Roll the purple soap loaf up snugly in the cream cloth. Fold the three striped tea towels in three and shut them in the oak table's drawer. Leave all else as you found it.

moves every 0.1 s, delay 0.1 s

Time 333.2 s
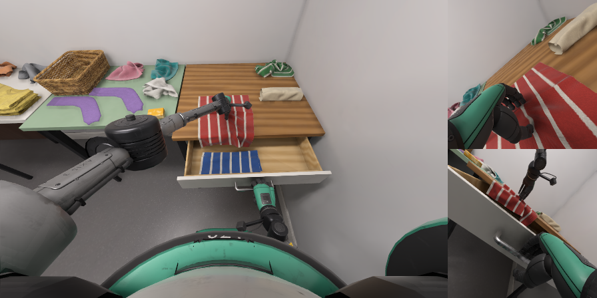C555 R536659304498590543495457590027t515526625i521569625m503568625r487569622l472571610e587591201 L503633397501598520496520402046t515484624i521423626m504423626r487422621l472420609e459561296 E500552

R501496502
R501491502m500504500
R501486502
R501483501
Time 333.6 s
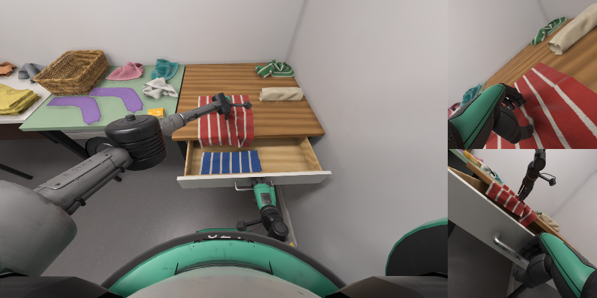C555 R536658304498590543495457590028t515526625i521569625m503568626r487569622l472571610e587591201 L503633397501598520496520402046t515484624i521423626m504423626r487422621l472420609e459561296 E500552

R500480499
R500480496
R500483496m501502500e509493498
R500488496m501498500e508495499
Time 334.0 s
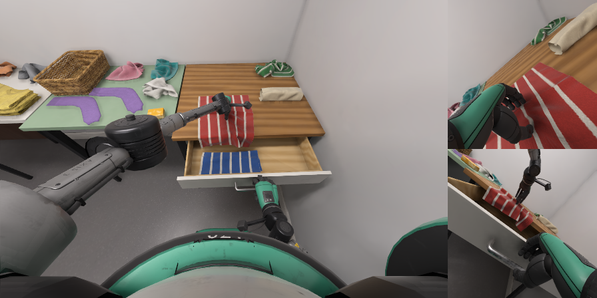C555 R536651303498591542495458590029t515526625i521569625m503571626r487569622l472571610e590588199 L503633397501598520496520402046t515484624i521423626m504423626r487422621l472420609e459561296 E500552

R500493498m501497500
Lt500502501
hold
hold
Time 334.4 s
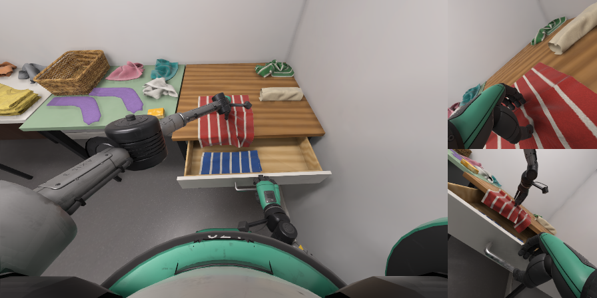C555 R536647302498591542495458590028t515526625i521569625m504569626r487569622l472571610e592587199 L503633397501598520496520402046t515484624i521423626m504423626r487422621l472420609e459561296 E500552

Lt500502500
Rt500501500m500498500r500498500l500499500
R500495502499500500500t500505500i500496501m500494500r500494500l500495500 L499501500
R501489503497500500500 L498497499500500501500
R502480506494500500500t500505500i500495500m500494500r500494500l500494500 L497493498499500501500
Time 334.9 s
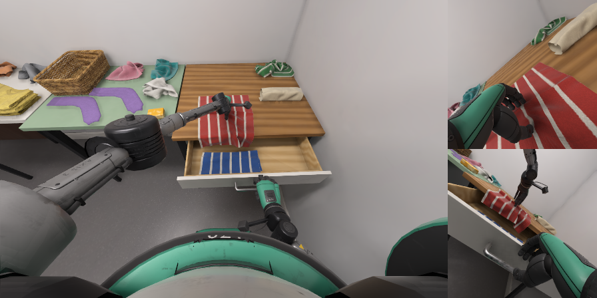C555 R536646303498591542495458591023t515528625i521567626m504565626r487565622l472568610e592587199 L502633397501598520496520402046t515484625i521423626m504423626r487422621l472420609e458561296 E500552

R502472508492500500500t500505500i500493500m500494500r500494500l500494500 L496488497498500500500t500501500
R502473514491500500500t500505500i500493500m500494500r500494500l500494500 L493486495497500500500t500499500
R502480521489500499500t500505500i500494500l500495500 L488487493497500500500t500498500
R502490530487500499500t500502499i500497499m500498499 L483488491496499500500
